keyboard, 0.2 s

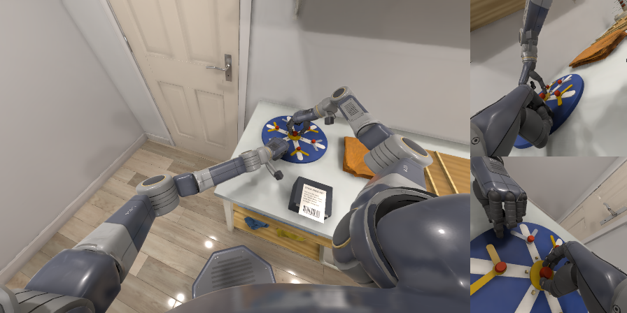R 297 549 557, 0 100 0, -92 0 39, 21, tips 15 28 125, 24 63 126, 7 65 125, -10 40 66, -21 40 59. L 220 565 440, 42 84 35, -64 54 -54, 0, tips 21 -44 80, 17 -50 125, 6 -43 74, -10 -40 66, -22 -38 60. Base. Head -12 53. Camera 585, 0 80 60, 100 0 0

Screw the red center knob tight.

R> x16 thumb 1 9 -3 index 0 -4 -1 middle 0 -4 -2 ring 0 0 -3 little 0 0 -3
